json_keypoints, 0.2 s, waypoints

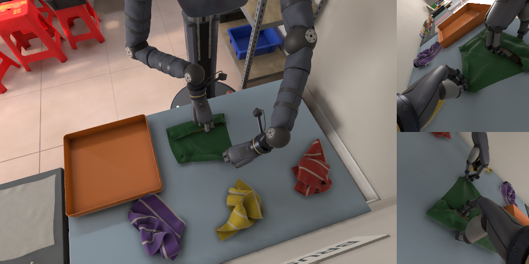R 386 -129 18, -8 -1 -100, 100 0 -8, 47, tips 15 15 124, 24 77 125, 7 76 125, -10 43 56, -22 42 51. L 561 -71 21, -13 0 -99, -1 100 0, 0, tips 19 -53 122, 23 -69 125, 6 -55 124, -10 -43 56, -22 -42 50. Base. Camera 829 -262 847, -44 10 -89, 28 96 -3
{"right": {"points": [395.8, -128.5, 138.0, 352.9, -129.1, 21.1, 419.6, -129.4, 15.7], "thumb": [15.1, 14.7, 124.4], "index": [23.5, 76.7, 125.4], "middle": [6.7, 76.5, 125.1], "ring": [-10.0, 43.0, 55.8], "little": [-21.9, 41.9, 50.6]}, "left": {"points": [576.6, -70.4, 140.2, 561.2, -60.7, 21.2, 561.4, -80.7, 21.2], "thumb": [19.4, -53.1, 121.8], "index": [23.2, -68.7, 124.8], "middle": [5.8, -54.6, 124.4], "ring": [-10.4, -42.6, 55.5], "little": [-21.9, -41.8, 50.5]}, "base": [0.0, 0.0, 0.000]}

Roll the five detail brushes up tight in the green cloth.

{"right": {"points": [403.3, -129.1, 138.3, 361.6, -129.3, 22.8, 413.4, -129.5, 15.9], "thumb": [16.0, 28.0, 122.4], "index": [23.5, 70.6, 124.7], "middle": [6.1, 70.6, 124.2], "ring": [-10.1, 43.3, 55.7], "little": [-21.3, 41.4, 50.9]}, "left": {"points": [576.7, -70.3, 140.3, 561.2, -60.7, 21.2, 561.4, -80.7, 21.3], "thumb": [16.8, -60.2, 118.4], "index": [22.8, -66.1, 124.0], "middle": [5.4, -49.9, 121.8], "ring": [-10.7, -42.7, 55.5], "little": [-21.0, -41.0, 51.1]}}
